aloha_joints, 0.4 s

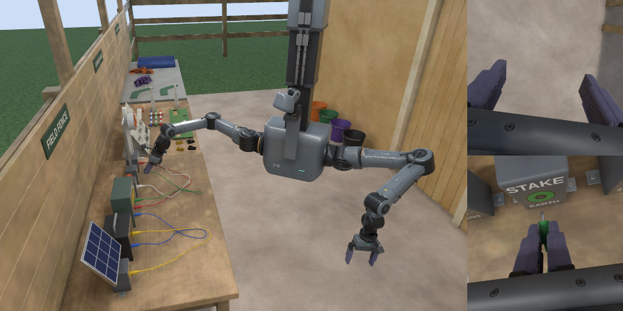R joints 91 125 -90 93 -58 -12 -70, 202 -831 72, 34 -44 -83, -82 -57 -3, 12. L joints -29 111 15 123 -59 4 -24, 395 402 23, 14 -6 -99, 37 -92 11, 94. Torso joints 330. Base. Camera 1529 292 1127, -80 -34 -50, -39 92 0
[-0.502, 1.939, 0.259, 2.154, -1.025, 0.067, -0.421, 1.00, 1.584, 2.176, -1.576, 1.620, -1.020, -0.202, -1.215, 0.13, 0.330, 0.000, 0.000, 0.000]

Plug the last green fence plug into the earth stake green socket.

[-0.502, 1.940, 0.260, 2.155, -1.025, 0.067, -0.420, 1.00, 1.582, 2.161, -1.590, 1.597, -1.001, -0.199, -1.224, 0.00, 0.330, 0.000, 0.000, 0.000]
